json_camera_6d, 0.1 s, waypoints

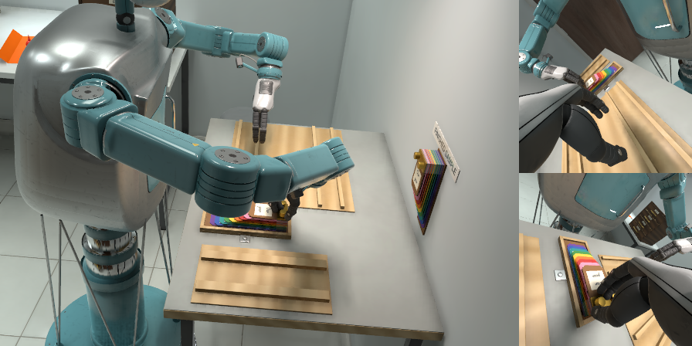R 53 86 1211, -8 82 56, -59 -49 64, 21, tips 15 29 124, 23 65 125, 6 65 125. L -1 -113 1429, -7 82 56, 5 -56 83, 65, tips 15 -7 124, 21 -87 125, 4 -87 125. Base. Camera 808, 7 -82 -56
{"right": {"position": [0.053, 0.086, 1.211], "rotation": [-0.802, 0.285, -0.524, -0.592, -0.494, 0.637], "gripper": 0.021, "thumb": [0.015, 0.029, 0.124], "index": [0.023, 0.065, 0.125], "middle": [0.006, 0.065, 0.125]}, "left": {"position": [-0.001, -0.113, 1.429], "rotation": [-0.996, -0.086, 0.001, 0.049, -0.559, 0.828], "gripper": 0.065, "thumb": [0.015, -0.007, 0.124], "index": [0.021, -0.087, 0.125], "middle": [0.004, -0.087, 0.125]}, "base": [0.000, 0.000, 0.000]}

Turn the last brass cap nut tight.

{"right": {"position": [0.053, 0.085, 1.212], "rotation": [-0.611, 0.407, -0.680, -0.788, -0.394, 0.472], "gripper": 0.021, "thumb": [0.015, 0.029, 0.124], "index": [0.023, 0.065, 0.125], "middle": [0.007, 0.064, 0.125]}, "left": {"position": [-0.001, -0.113, 1.429], "rotation": [-0.996, -0.087, 0.001, 0.049, -0.558, 0.828], "gripper": 0.066, "thumb": [0.015, -0.006, 0.125], "index": [0.021, -0.087, 0.125], "middle": [0.004, -0.086, 0.126]}, "base": [0.000, 0.000, 0.000]}
